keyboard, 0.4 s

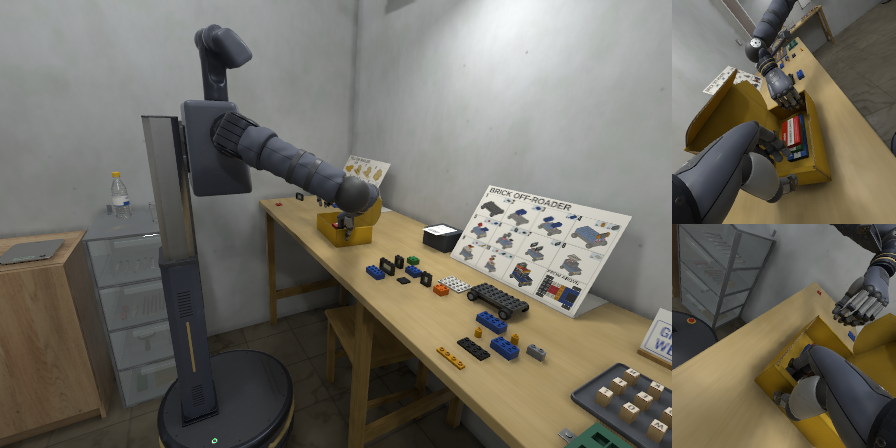R 49 436 1143, 0 100 1, -60 -1 80, 3, tips 16 37 123, 20 57 125, 4 53 125, -12 49 121, -28 53 110. L -45 361 1357, 10 99 -10, -65 14 75, 26, tips 15 -26 124, 21 -67 126, 4 -67 125, -13 -68 121, -27 -70 109. Base. Camera 477, 1 32 95, 100 -3 0

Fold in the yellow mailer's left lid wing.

R> x3 L> d8 f13 s1 i6 e20 j3
